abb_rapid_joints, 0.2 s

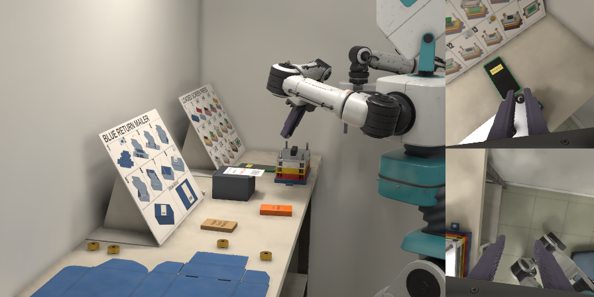R joints 102 42 -84 107 -77 101 -58, 420 -170 148, 0 0 -100, -82 -58 0, 54. L joints 103 11 -94 85 74 -85 80, 577 8 136, 48 4 -88, 9 -100 0, 17. Torso joints 268. Base. Camera -861 1591 561, 73 -65 -22, -66 -75 1
T_ROB_R: MoveAbsJ [102.0,42.0,-83.5,107.2,-76.9,100.9,-58.4], vmax, fine, tool0;
T_ROB_R: g_MoveTo 54.2;
T_ROB_L: MoveAbsJ [102.6,10.9,-93.5,85.1,74.1,-84.6,80.4], vmax, fine, tool0;
T_ROB_L: g_MoveTo 17.2;
Set_torso [267.7];
Set_base [0.0,0.0,0.0];

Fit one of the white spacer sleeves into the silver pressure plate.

T_ROB_L: MoveAbsJ [102.4,11.0,-93.6,85.2,73.9,-84.5,80.5], vmax, fine, tool0;
T_ROB_L: g_MoveTo 12.8;
Set_base [0.0,0.1,0.0];
